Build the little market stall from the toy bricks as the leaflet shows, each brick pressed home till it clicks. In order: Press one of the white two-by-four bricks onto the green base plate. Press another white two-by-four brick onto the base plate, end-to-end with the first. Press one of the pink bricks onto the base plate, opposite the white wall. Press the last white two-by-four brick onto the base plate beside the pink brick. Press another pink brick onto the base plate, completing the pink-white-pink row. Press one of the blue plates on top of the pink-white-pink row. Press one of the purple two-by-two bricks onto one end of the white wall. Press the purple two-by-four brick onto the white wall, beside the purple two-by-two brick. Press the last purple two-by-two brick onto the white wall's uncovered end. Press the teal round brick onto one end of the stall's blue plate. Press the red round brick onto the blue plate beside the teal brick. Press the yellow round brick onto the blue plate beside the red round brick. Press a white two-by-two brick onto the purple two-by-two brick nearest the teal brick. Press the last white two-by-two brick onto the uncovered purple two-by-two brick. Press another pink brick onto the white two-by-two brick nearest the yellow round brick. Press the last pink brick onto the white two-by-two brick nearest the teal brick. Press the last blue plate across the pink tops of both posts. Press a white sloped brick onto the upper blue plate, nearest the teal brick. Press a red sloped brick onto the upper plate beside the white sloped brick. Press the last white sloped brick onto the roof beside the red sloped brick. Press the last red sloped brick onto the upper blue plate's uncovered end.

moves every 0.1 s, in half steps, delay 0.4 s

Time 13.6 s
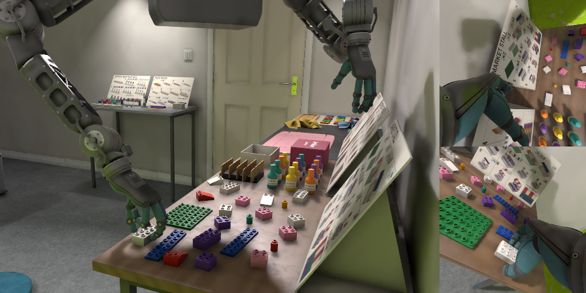C513 R459592439499600500589500454045t515516624i523576625m506576625r490541567e381478474 L587520501484588544470453583096t515512623i521394624m504394625r487393622e610481587

R500500500t502518495i499493498m499493497r500500497
Rt503530489i498487496m499487494
Rt504533487i498484495m499484493r500500497
Rt504533487i498481494m499482493r500500497
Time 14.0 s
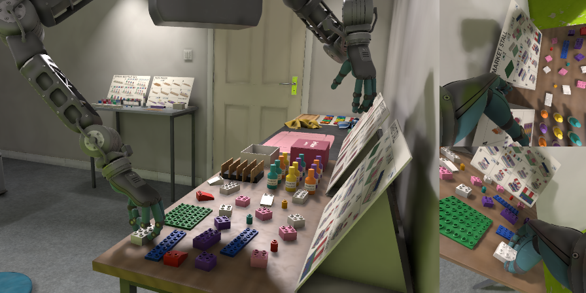C513 R459592439499600500589500454029t515524625i524567626m507567626r490541567e381478474 L587520501484588544470453583096t515512623i521394624m504394625r487393622e610481587

R500502500
Rr500500497
R500502500r500500497
hold
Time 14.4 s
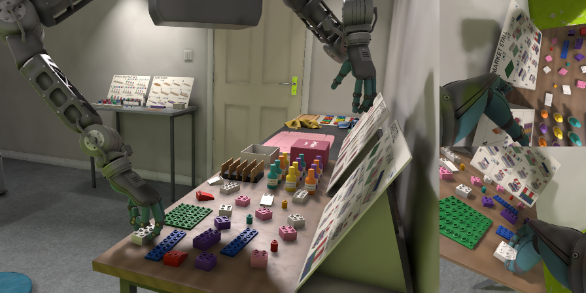C513 R459592439499600500589500454026t515527624i524567625m506567625r490541563e381478474 L587520501484588544470453583096t515512623i521394624m504394625r487393622e610481587

Rr500501497
R500500500
R500494500
R502488503t503534487r499501499
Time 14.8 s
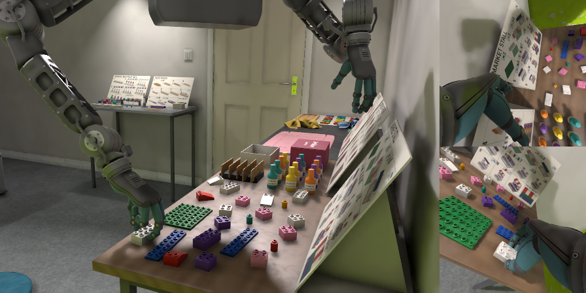C513 R459592439500600500589500454026t515526624i524567625m506566625r490541560e381478474 L587520501484588544470453583096t515512623i521394624m504394625r487393622e610481587

R513476510
R527472522500498500500
R548478538500496500500
R566490552500494500500
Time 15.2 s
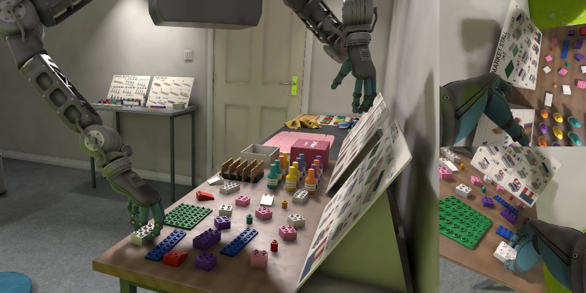C513 R459591439499600500589500454026t515526624i524567625m506566625r490542557e381478474 L587520501484588544470453583096t515512623i521394624m504394625r487393622e610481587

R574498559e523536513
R570500557500496500500e526536510
R557500547500496500500e524530511
R544500537500496500500e519526511
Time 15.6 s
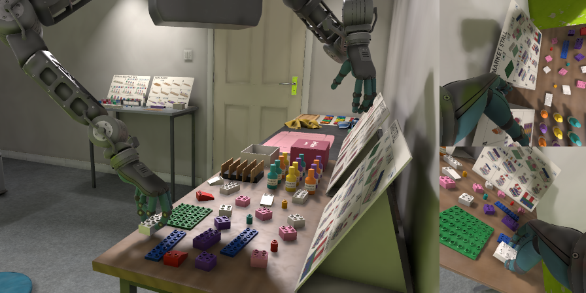C513 R464587443499600500589500455026t515526624i524567625m506566625r489543556e380478476 L587520501484588544470453583096t515512623i521394624m504394625r487393622e610481587

R531502524500496500500e513518507
R520504515
R509504508
R502504503
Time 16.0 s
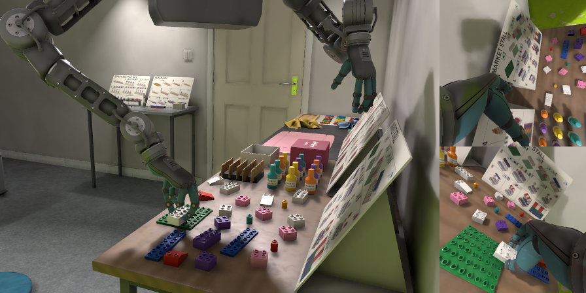C513 R479586455499600500591501458026t515526624i524567625m506566625r489543556e385485479 L587520501484588544470453583096t515512623i521394624m504394625r487393622e610481587

R500502500
hold
hold
hold
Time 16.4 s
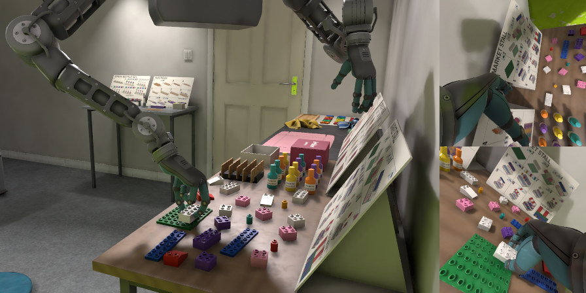C513 R483587459499600500592501460026t515526624i524567625m506566625r489543556e387488480 L587520501484588544470453583096t515512623i521394624m504394625r487393622e610481587

hold
R500504500502498499500
R499508498
R499510498502498499500
R500510503
R500508503
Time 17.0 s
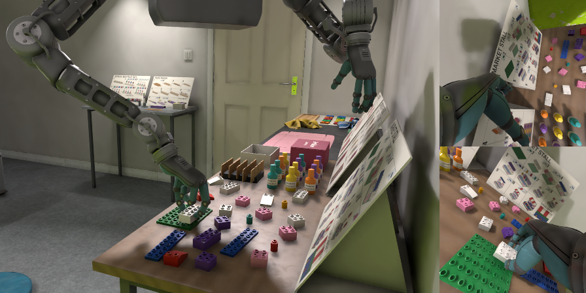C513 R483587459499600500592501460026t515526624i524567625m506566625r489543556e387489480 L587520501484588544470453583096t515512623i521394624m504394625r487393622e610481587

hold
R500504500
hold
hold
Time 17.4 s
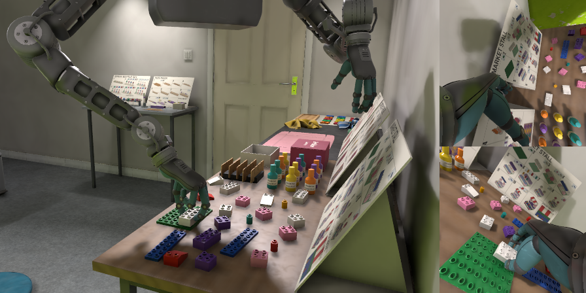C513 R483589459500600501592500461026t515526624i524566625m506566625r489543556e388489479 L587520501484588544470453583096t515512623i521394624m504394625r487393622e610481587

R498510501
R497516502
R498522504
R497528505
R495532507
R493534508
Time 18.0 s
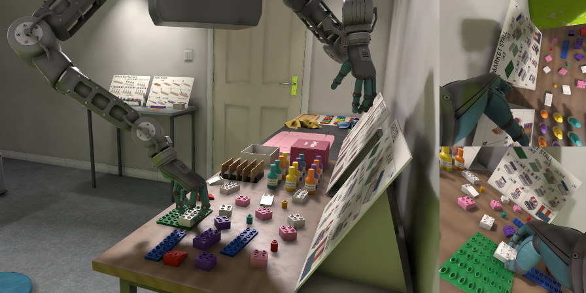C513 R483590459500600501592500461026t515526624i524566625m506566625r489543556e388489480 L587520501484588544470453583096t515512623i521394624m504394625r487393622e610481587

hold
R492530506
R494518505
R497506502
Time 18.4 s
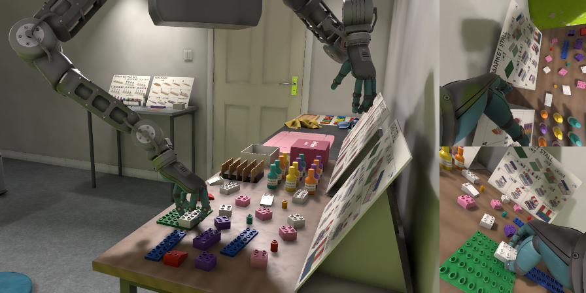C513 R484591459501600501592499461025t514525624i524565625m505565624r489543556e389490480 L587520501484588544470453583096t515512623i521394624m504394625r487393622e610481587

R497504502
hold
hold
R498506501
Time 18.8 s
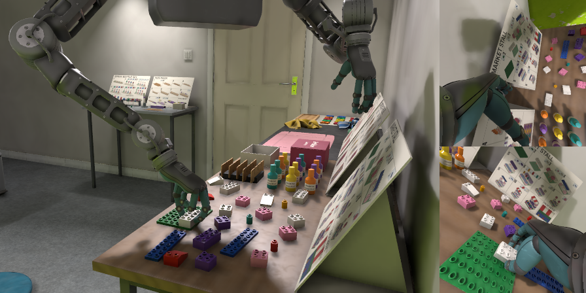C513 R484591459500600501592500461026t514525624i524565625m505565624r489543556e389490480 L587520501484588544470453583096t515512623i521394624m504394625r487393622e610481587

Rt503527491i498488496m500488495
R498504501t501510498i499496499m500496499
R500502500t500499500i500501500m500501500
R500496500t500497500i500503500m500503500
R501490504t500496500i500505500m500505500
R505476516500502500500t500485499i500518500m500518500r500499504
R516468536500504500500t501487500i500514501m500515501r500499505
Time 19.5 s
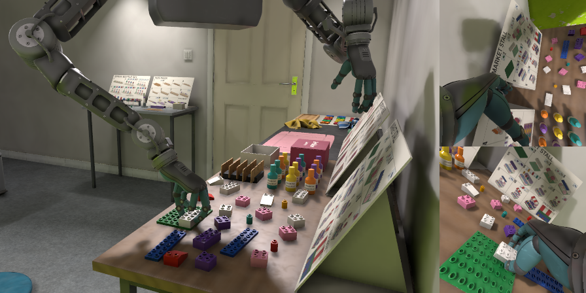C513 R484591459500600501592500461027t514524624i524566625m506566625r489543556e389490480 L587520501484588544470453583096t515512623i521394624m504394625r487393622e610481587

R528476567500508500500t501492500i500509500m500509500r500499505
R540490593500514500500t500499500r500499505
R549498614500518500500t500501500r501499505e518548585
R551498620500518500500
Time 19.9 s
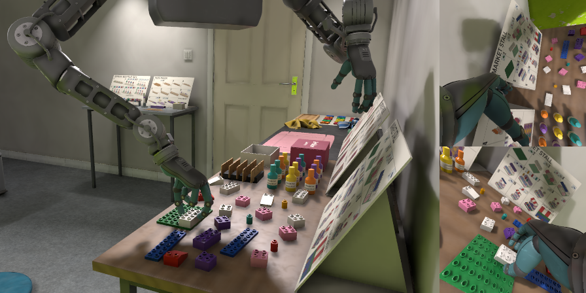C513 R484587461500600501592500460049t514514624i524578625m506578625r489542558e388489480 L587520501484588544470453583096t515512623i521394624m504394625r487393622e610481587

R552500622497518500500m501501500r500500502
R551500623497518500500
R550500618500516500500
R544500605500514500500
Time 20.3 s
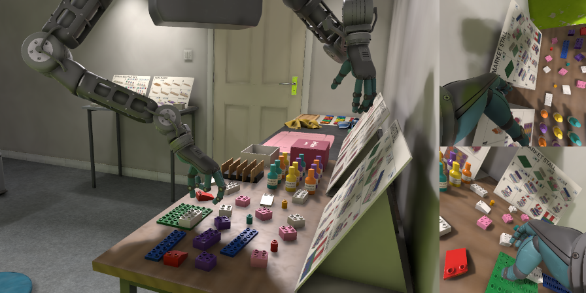C513 R493585481500600501587500451057t515510624i524582625m506582625r490540565e389496493 L587520501484588544470453583096t515512623i521394624m504394625r487393622e610481587

R537502586500512500500e538516567
R528504567500510500500
R519504544500506500500
R512506529500504500500
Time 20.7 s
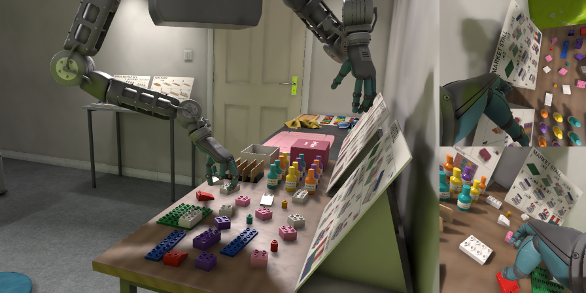C513 R503585505501600501581500441058t515510624i524582625m507583625r490540566e396504515 L587520501484588544470453583096t515512623i521394624m504394625r487393622e610481587

R504508515
R502506506
R500504500
hold
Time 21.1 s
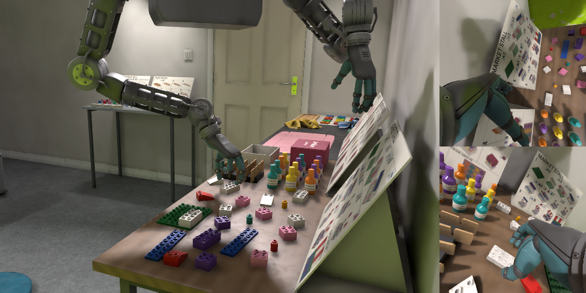C513 R509585518501600500577500436058t515510624i524582625m507583625r490540566e403506526 L587520501484588544470453583096t515512623i521394624m504394625r487393622e610481587

hold
hold
hold
R500516500t500512500i500488500m500488500
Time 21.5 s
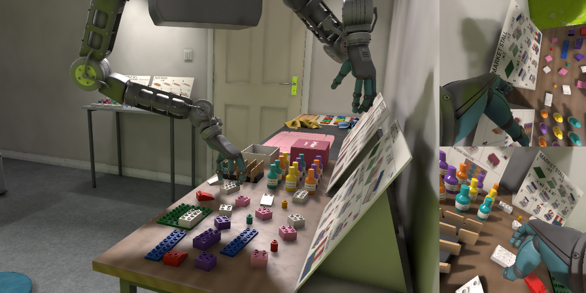C513 R509586519500600500577500436058t515510624i524582625m507583625r490540566e404507528 L587520501484588544470453583096t515512623i521394624m504394625r487393622e610481587

R500528503498498501500
R501530502t500512500i500488500m500488500
R501520502500500500500t500510500i500488500m500488500
Rt500509500i500495500
R500502500t500500499i500499500m499500500
Rt501513496i499495498m499497497r500500499
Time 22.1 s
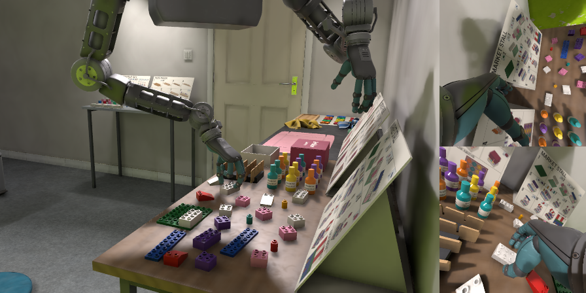C513 R509589519500600500577500436040t515519624i524574625m507574625r490540566e405507528 L587520501484588544470453583096t515512623i521394624m504394625r487393622e610481587

Rt503526491i498488496m499490495r500500497
R500494500t504534487i497483494m499484493
R498484497t504532488r500500497
R493468485500498500500t504532488i498482494m500484494r500500497
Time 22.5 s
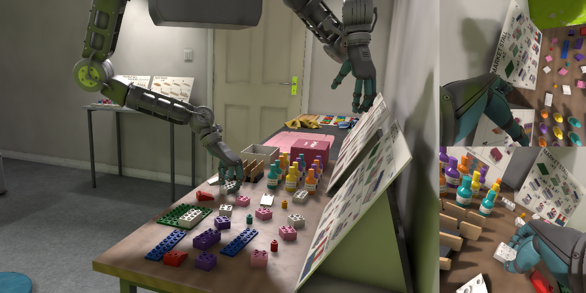C513 R509592519500600500577500436029t515523625i524567626m507567626r490540566e406507528 L587520501484588544470453583096t515512623i521394624m504394625r487393622e610481587

R484460467500494500500
R472468435500488500500r500500497
R460486407500482500500e455484413
R453496389500480500500t503533487r500501497e453478395
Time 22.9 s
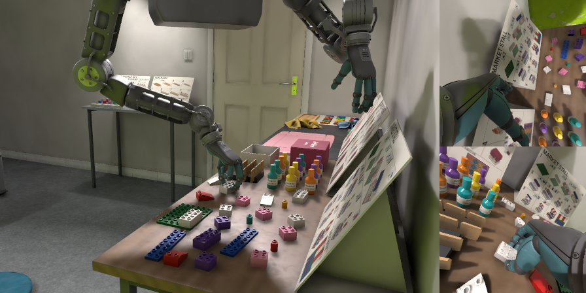C513 R509590519500600500577500436026t515526624i523567625m505567624r490541563e406507528 L587520501484588544470453583096t515512623i521394624m504394625r487393622e610481587

R452498385501480502500e456470392
R453498392501480502500e462464400
R456500399500482500500r500501498e469460409
R464504419500484500500e479466428
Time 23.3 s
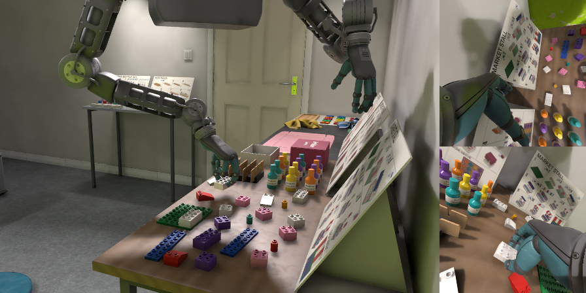C513 R504585508500600500582500443026t515526624i524566625m507567625r490541559e398505518 L587520501484588544470453583096t515512623i521394624m504394625r487393622e610481587

R473506437500488500500
R485510461500492500500
R491514479
R497512492
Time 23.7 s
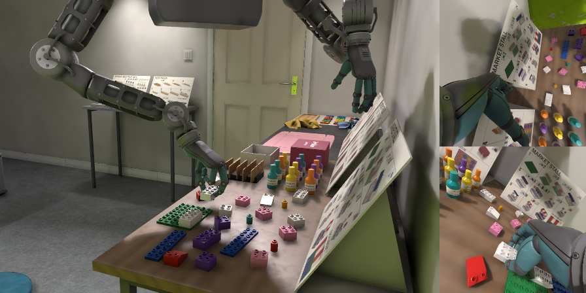C513 R494584485500600500589500455026t515526624i524566625m507567625r490542557e390498497 L587520501484588544470453583096t515512623i521394624m504394625r487393622e610481587

R500508497
hold
R500502500
hold
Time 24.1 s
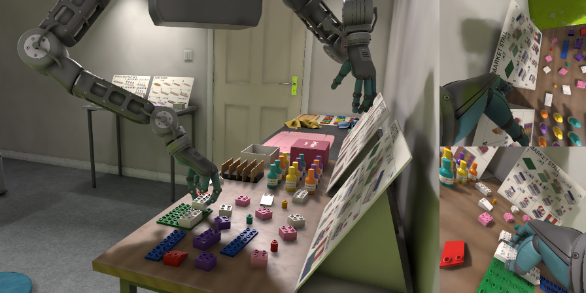C513 R490586475499600500592501460026t514526624i524566625m507567625r490542556e388494490 L587520501484588544470453583096t515512623i521394624m504394625r487393622e610481587

hold
hold
R500504497500502500500t505532487m498484493r500501500
R501508494499506498500
R501512494
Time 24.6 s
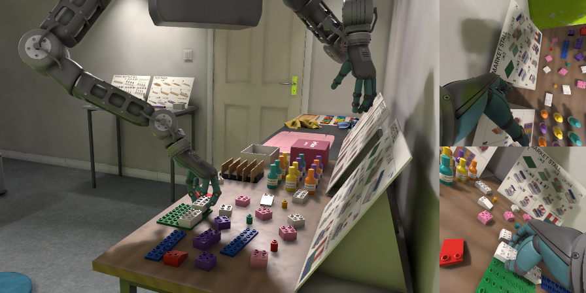C513 R490588475499600500592500460026t514526624i524566625m507567625r490542556e389495490 L587520501484588544470453583096t515512623i521394624m504394625r487393622e610481587

R499510498
R499508498
hold
hold
hold
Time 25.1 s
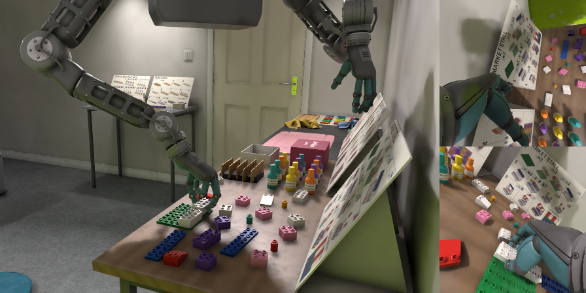C513 R490589474500600499591500458026t515526624i524566625m505567625r490543556e389496491 L587520501484588544470453583096t515512623i521394624m504394625r487393622e610481587

hold
R499502498500496500500
R498502497500492500500t503532488i498482494m500484494
hold
R496504498
hold
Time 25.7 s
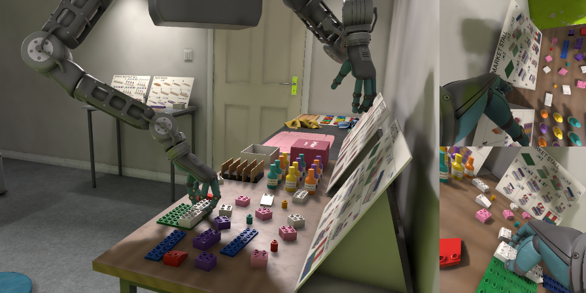C513 R490590474500600499591500458026t516526624i524566625m505566625r490543556e390496491 L587520501484588544470453583096t515512623i521394624m504394625r487393622e610481587

R498504501
R498510501
R498516504
R497522505
R495528507
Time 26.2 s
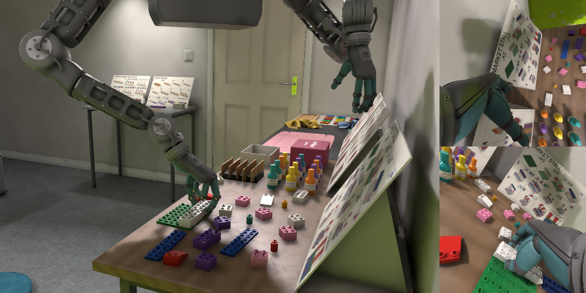C513 R490590473500600499592499461026t516526624i524566625m506566625r490543556e390495489 L587520501484588544470453583096t515512623i521394624m504394625r487393622e610481587

R493534508
R493536508
hold
hold
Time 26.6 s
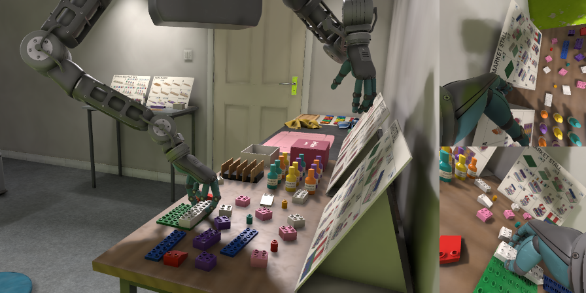C513 R490590473501600499592499461026t515525624i524566625m506566624r490543556e390495490 L587520501484588544470453583096t515512623i521394624m504394625r487393622e610481587

R494520505
R497508502
R497504502
hold
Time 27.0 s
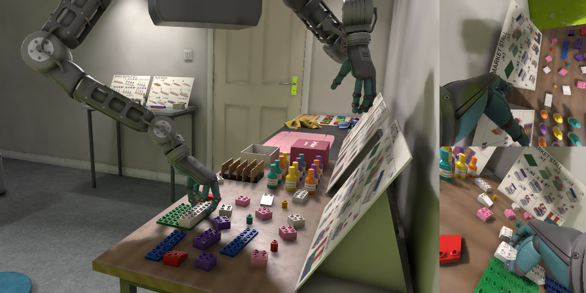C513 R490591474501600499592499461026t515525624i524565625m506565624r490543556e390496490 L587520501484588544470453583096t515512623i521394624m504394625r487393622e610481587

hold
hold
R498504501t502526492i498487496m500489496
R500502500t501509498i499496499m500496499
R500498500t500499500i500501500m500501500
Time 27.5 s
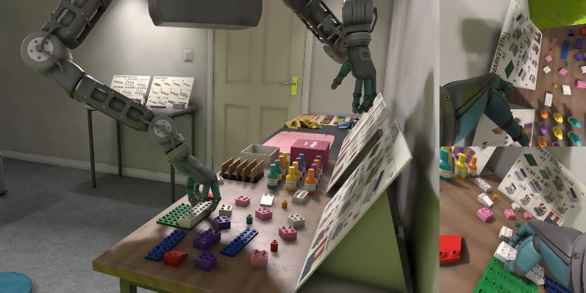C513 R490591474500600499592499461026t515525624i524566625m506566624r490543556e390496490 L587520501484588544470453583096t515512623i521394624m504394625r487393622e610481587

R501490502t500497500i500503500m500503500
R512476509t500496500i500505500m500505500
R526468517500502500500t500486500i500517500m500517500r500498504
R551474536501506502500t500488500i500514500m500514500r500499505
R574488551501510502500t500492500m500509500r500499505e549540533
R587496562502512499500r500499505e563548545
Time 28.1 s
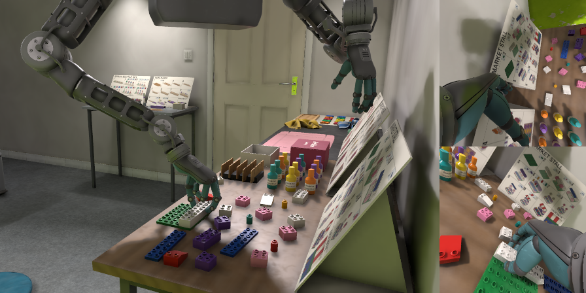C513 R490590474500600499592500461030t515522624i524567625m506567625r490543556e390496490 L587520501484588544470453583096t515512623i521394624m504394625r487393622e610481587

R584500558500512500500r500499505e566546548
R568500548500510500500t500501500r500499504
R553500538500506500500
R534504524500504500500
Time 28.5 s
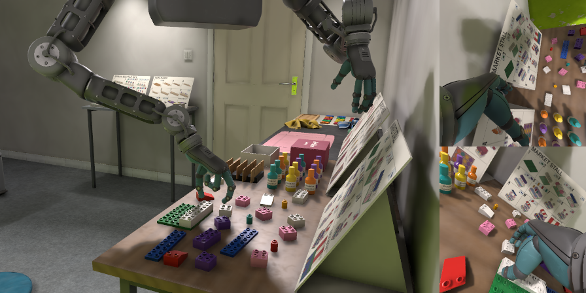C513 R497585479500600500591500458056t515511624i524582625m506582625r490542560e395500493 L587520501484588544470453583096t515512623i521394624m504394625r487393622e610481587

R522506515
R513506507500502500500
R505504503
hold
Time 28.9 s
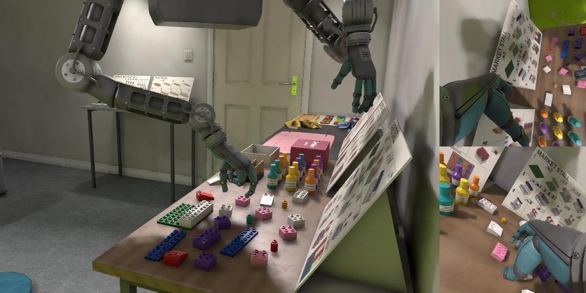C513 R514585490500600500587500451057t515511624i524583625m506582625r490540566e407508502 L587520501484588544470453583096t515512623i521394624m504394625r487393622e610481587

hold
hold
hold
hold
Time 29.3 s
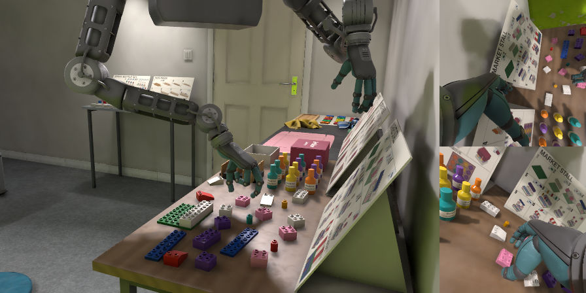C513 R518586493500600500587501450057t515511624i524583625m506582625r490540566e410509504 L587520501484588544470453583096t515512623i521394624m504394625r487393622e610481587

R500516500499500498500t500512500i500488500m500489500
R501530502
R500530503t500512500i500488500m500489500
R501520502t500510500i500488500m500489500
R500512500t500509500i500493500m500490500
R500504500t500498500i499500500m501500500
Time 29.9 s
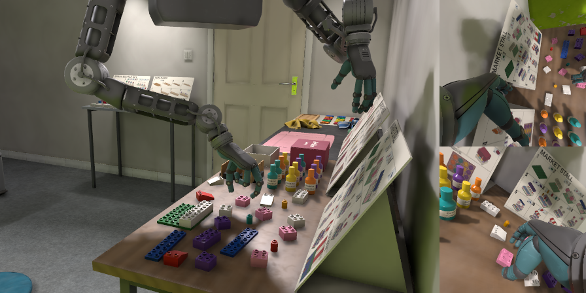C513 R517587493500600500587500450052t515513624i524580625m506580625r490540566e410509505 L587520501484588544470453583096t515512623i521394624m504394625r487393622e610481587

Rt501512497i498496498m500497498r500500499
Rt503526491i498489496m500491495r500500497
R498494501t504534487i498483495m499485494
R499480498m499485494r500500497
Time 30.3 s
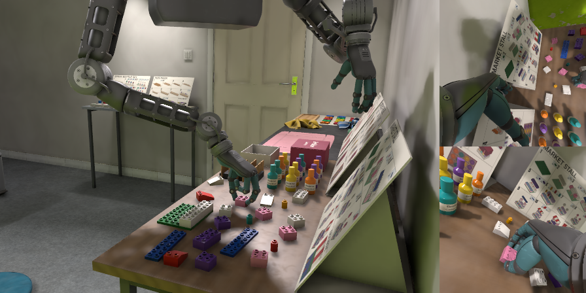C513 R518592493501600500587499450028t515524625i525566626m506567626r490540566e412510506 L587520501484588544470453583096t515512623i521394624m504394625r487393622e610481587

R495458497t503532487i498482494m499483493r500500497
R484444490500498500500
R452452472500496500500r500500497e444472465
R419468449500494500500e423456451
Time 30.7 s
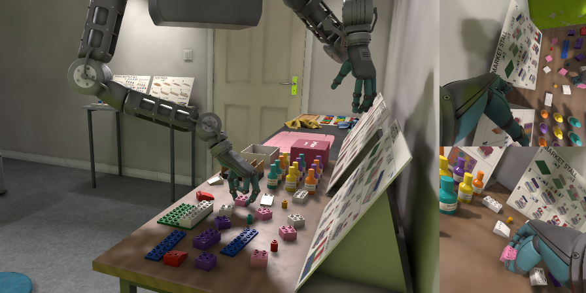C513 R517592493500600500587500450026t515526624i524567625m506567625r490540563e411510506 L587520501484588544470453583096t515512623i521394624m504394625r487393622e610481587

R392486435500494500500r500501497e411442448
R387496431500492500500
R386502429500492500500
R387500428500492500500r500501498
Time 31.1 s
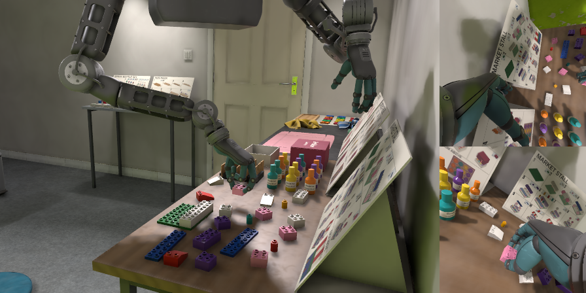C513 R513582491501600500587499451026t515526624i524567625m506567625r490541560e405507502 L587520501484588544470453583096t515512623i521394624m504394625r487393622e610481587

R391502433501494502500
R400504441501494502500
R424516453
R447526468498496501500
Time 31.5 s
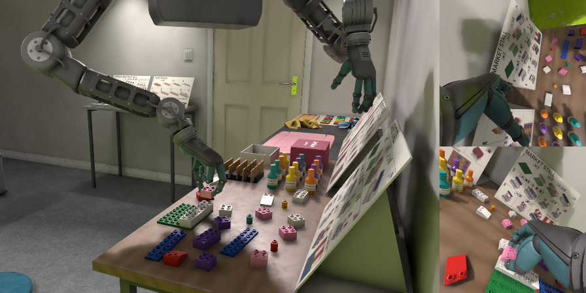C513 R491580477501600500590499456026t515526624i524567625m506567625r490541557e387494492 L587520501484588544470453583096t515512623i521394624m504394625r487393622e610481587

R475530484
R491528495
R500520500
R500512500
